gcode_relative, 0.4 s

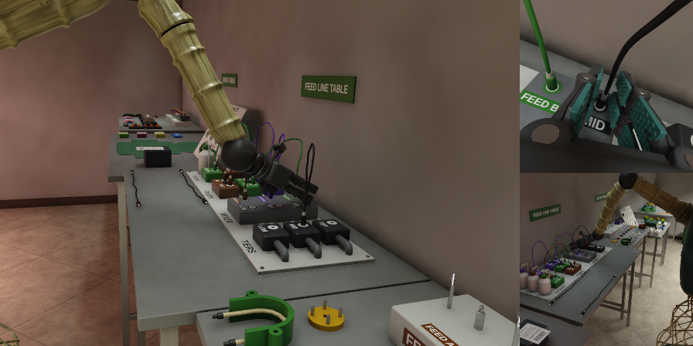R 933 -414 81, 87 -10 -48, -11 -99 0, 20. Camera 215 -1279 378, 54 82 -22, 84 -54 4

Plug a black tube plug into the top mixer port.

G91 G1 X0.3 Y0.9 Z-0.2
